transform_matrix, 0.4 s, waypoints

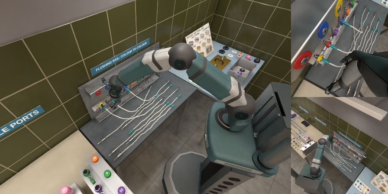R 715 18 211, 55 45 -70, -39 -60 -70, 59, tips 18 -2 125, 15 101 125, 6 43 74. Base. Camera 335 516 983, 18 -63 -75, -96 -28 1
matrix: 0.738 -0.387 0.553 0.715 -0.656 -0.602 0.455 0.018 0.157 -0.698 -0.698 0.211; gripper: 0.059; thumb: 0.018 -0.002 0.125; index: 0.015 0.101 0.125; middle: 0.006 0.043 0.074
base: 0.000 0.000 0.000

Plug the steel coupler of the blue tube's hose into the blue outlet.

matrix: 0.738 -0.387 0.553 0.716 -0.656 -0.603 0.454 0.017 0.158 -0.698 -0.698 0.210; gripper: 0.070; thumb: 0.015 -0.012 0.123; index: 0.015 0.105 0.124
